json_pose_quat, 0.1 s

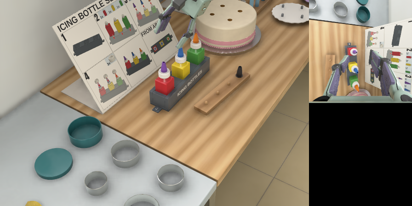R 716 273 250, 40 22 -89, 92 -7 39, 61. Base. Camera 176 1087 869, 45 -60 -66, -82 -56 -5
{"arm": {"position": [0.716, 0.273, 0.250], "rotation": [0.060, 0.696, 0.679, 0.225], "gripper": 0.061}, "base": [0.000, 0.000, 0.000]}

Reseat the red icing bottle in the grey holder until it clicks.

{"done": true}
